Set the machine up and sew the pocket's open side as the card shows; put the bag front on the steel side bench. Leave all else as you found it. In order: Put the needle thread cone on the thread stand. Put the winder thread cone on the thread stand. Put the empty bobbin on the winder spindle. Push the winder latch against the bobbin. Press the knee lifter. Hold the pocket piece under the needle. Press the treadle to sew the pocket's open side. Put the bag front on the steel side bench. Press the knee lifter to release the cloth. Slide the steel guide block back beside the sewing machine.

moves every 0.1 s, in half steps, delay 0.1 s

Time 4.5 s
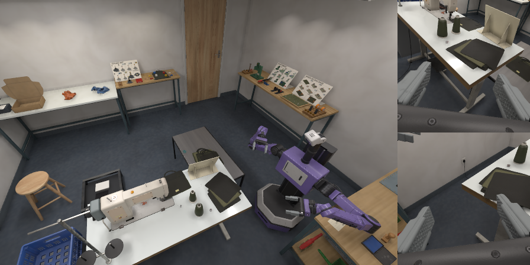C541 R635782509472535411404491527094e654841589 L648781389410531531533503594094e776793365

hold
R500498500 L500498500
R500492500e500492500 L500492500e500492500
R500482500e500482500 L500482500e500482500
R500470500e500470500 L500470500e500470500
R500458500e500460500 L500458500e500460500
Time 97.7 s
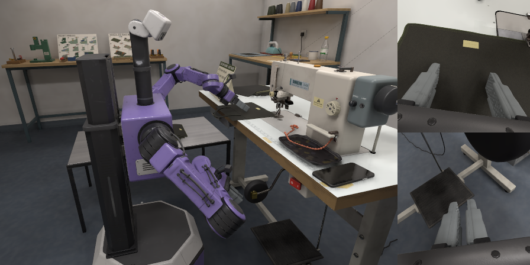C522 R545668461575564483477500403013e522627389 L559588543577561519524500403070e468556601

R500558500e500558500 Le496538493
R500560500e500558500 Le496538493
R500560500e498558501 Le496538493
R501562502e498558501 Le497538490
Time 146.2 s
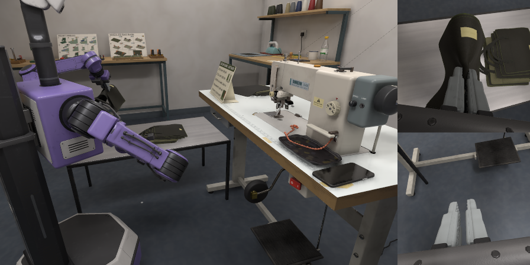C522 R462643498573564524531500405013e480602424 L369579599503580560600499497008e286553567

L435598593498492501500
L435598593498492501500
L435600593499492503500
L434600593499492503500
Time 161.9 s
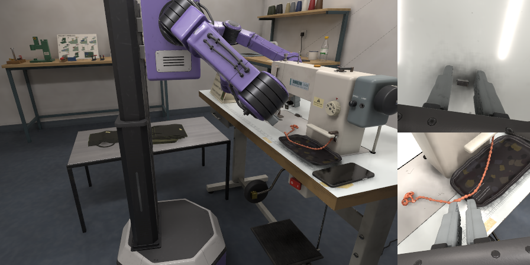C522 R572576455572564474467500406013e540534386 L625590555518598505526500403033e541501574

L499500498500500500467
hold
hold
hold
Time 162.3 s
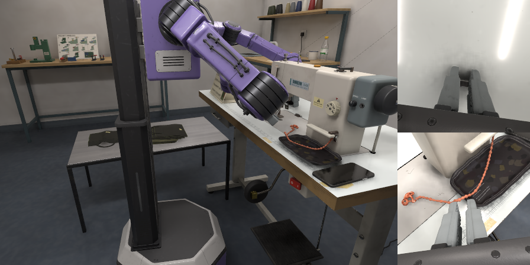C522 R572576455572564474467500406013e540534386 L625590555518598505526500403016e541501574

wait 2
L498488501498494501500
L496478501498488501500
L492474502499476503500
L488482502497466503500
L485492501497458505500
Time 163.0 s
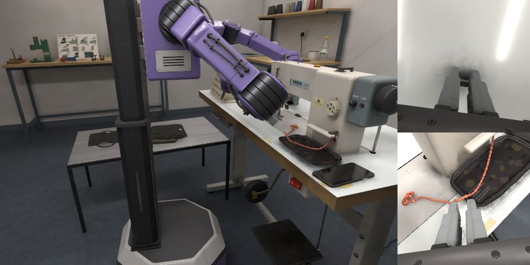C522 R572576455572564474467500406013e540534386 L624587555517598506533499406016e541499575

L484498501497454503500
L484500501497454505500
L484500501497454503500
L484500501497454505500
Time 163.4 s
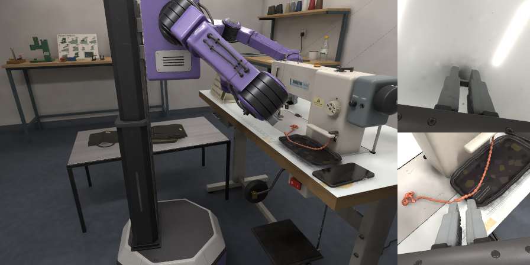C522 R572576455572564474467500406013e540534386 L622587555514599508553499415016e541498575

L483500499497454505500
L483500499497454505500
L485500499495454504500
L485500499495454504500
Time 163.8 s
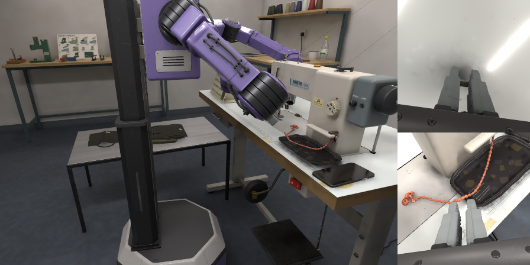C522 R572576455572564474467500406013e540534386 L619587555509599509574499432016e541498575

L484500501495454504500
L484504501497456505500
L485508501497462503500
L489516499499472503500
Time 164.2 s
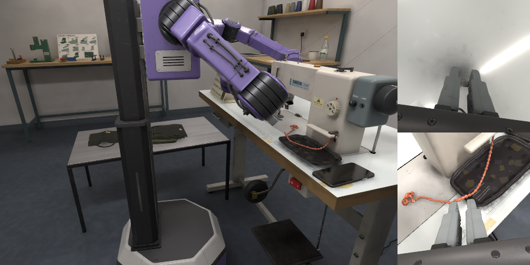C522 R571576455572564474467500406013e540534386 L616587555505600508590500456016e541498575

L494522500498484501517
L497520499500492500500
hold
hold
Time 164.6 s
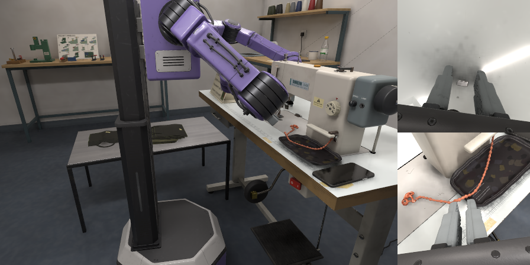C522 R572576455572564474467500406013e540534386 L615590555503600508594500466033e541500574

hold
hold
L500474500
L499448503500502500504
L491414511504506499500
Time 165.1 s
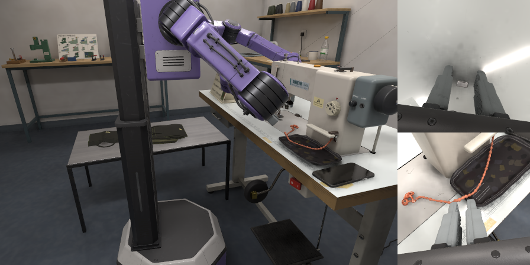C522 R572576455572564474467500406013e540534386 L615589555503600508594500466035e541498575

L480396523507512496508
L466386538511518494500
L457386550514524491507
L452388558516528491500
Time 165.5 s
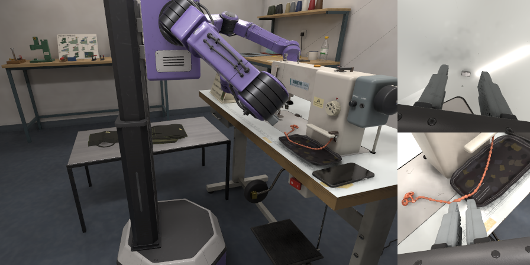C522 R572576455572564474467500406013e540534386 L612572559507599512591499459053e536485585

L448390561518530490507
L448390561520530489500
L448392559520530489507
L450392558518528490500
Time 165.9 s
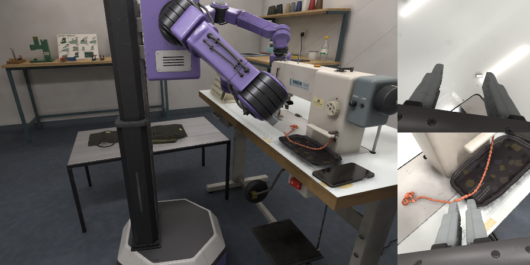C522 R572576455572564474467500406013e540534386 L604554568516597520583497444067e523473596

L453398555518528492503
L460414547515522493500
L469436535511518496500
L482462521508510498500
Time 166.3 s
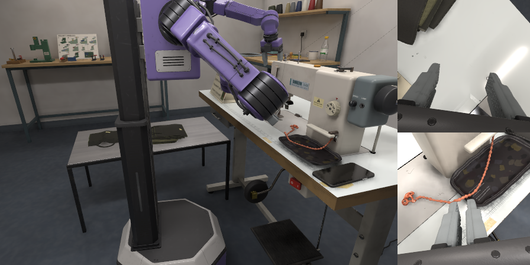C522 R571576455572564474467500406013e540534386 L597540576524594525575499434069e513468602

hold
hold
hold
hold
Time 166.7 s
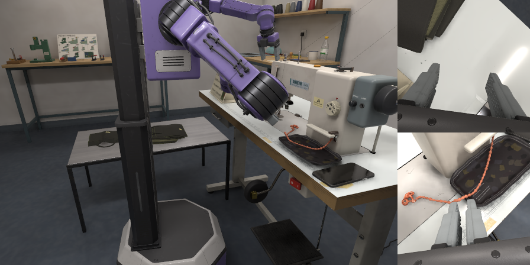C522 R572576455572564474467500406013e540534386 L595535579526593527572500430069e509466603

hold
hold
hold
hold
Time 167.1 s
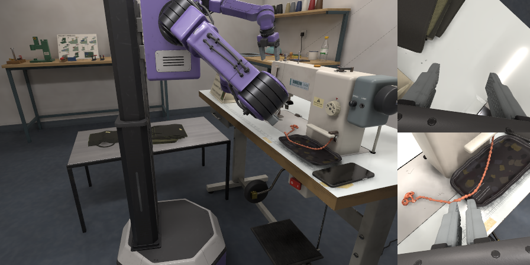C522 R571576455572564474467500406013e540534386 L595535579526593527572500430069e509466603

hold
hold
hold
hold
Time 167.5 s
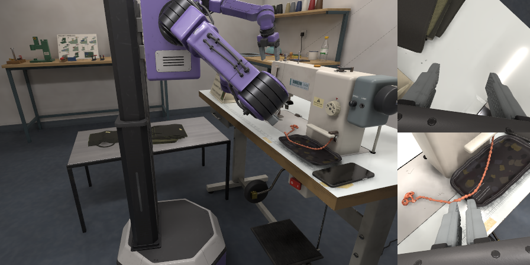C522 R572576455572564474467500406013e540534386 L595535579526593527572500430069e509466603

done
